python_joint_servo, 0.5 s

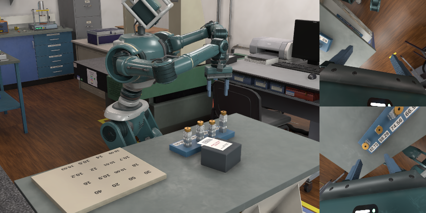R joints 95 33 -80 98 -84 101 123, 457 -121 201, 0 0 -100, -84 -54 0, 65. L joints 110 47 -95 118 -73 92 -110, 381 169 209, 0 0 -100, 0 100 0, 110. Torso joints 397. Base. Camera 879 -1665 678, -39 86 -32, 91 41 -1
right.servo_j([1.649, 0.577, -1.398, 1.714, -1.473, 1.771, 2.149])
right.gripper.move(0.065)
left.servo_j([1.925, 0.829, -1.658, 2.056, -1.279, 1.614, -1.917])
left.gripper.move(0.110)
torso.move(0.397)
base.move(0.000, 0.000, 0.000)

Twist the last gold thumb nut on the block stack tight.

right.servo_j([1.693, 0.602, -1.380, 1.931, -1.377, 1.773, 2.355])
right.gripper.move(0.080)
left.servo_j([1.922, 0.829, -1.660, 2.057, -1.283, 1.611, -1.916])
torso.move(0.399)
